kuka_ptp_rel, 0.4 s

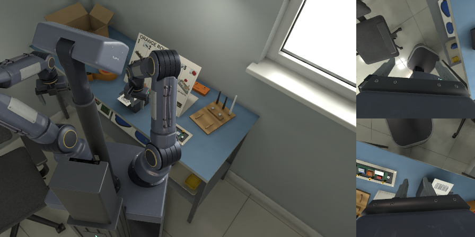R joints -42 35 -15 109 -11 48 47, 385 -30 126, -2 1 -100, 17 99 0, 39. L joints -8 -11 -14 125 -25 66 29, 280 300 213, 0 0 -100, 41 -91 0, 110. Torso joints 486. Base. Camera -443 -239 1119, 62 0 -79, 11 -99 8

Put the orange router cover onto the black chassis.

R: PTP_REL {A1 5.63, A2 -8.20, A3 -10.45, A4 3.90, A5 6.63, A6 1.80, A7 15.73}
R: GRIP(75.6)
SET_base({forward 0.0, left 0.0, turn_left -0.05})
